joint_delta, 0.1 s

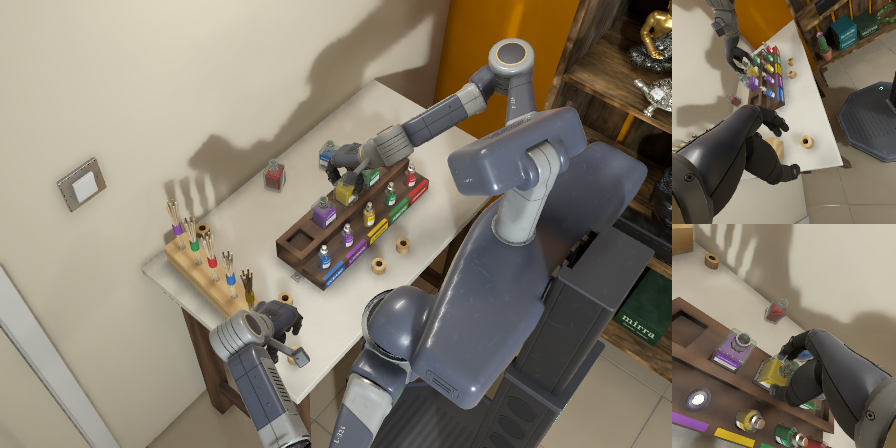R joints 45 97 -103 114 54 -67 81, 483 -149 111, -1 -2 -100, 100 -2 -1, 39, tips 15 18 124, 24 72 125, 7 72 126, -10 42 56, -22 42 51. L joints 98 86 -87 121 117 -72 -56, 304 259 147, 0 1 -100, -26 97 1, 55, tips 15 -12 125, 24 -82 126, 6 -82 125, -10 -40 66, -22 -39 59. Torso joints 534. Base. Camera -169 692 1382, 38 -47 -80, -77 -64 1

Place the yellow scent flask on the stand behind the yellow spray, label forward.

R499488489500484503506485t501516497i499492499m500491498r500500500l501500500 L501500500500500500500501t500500500i500500500m500501500r500500499l500500500 B500500500
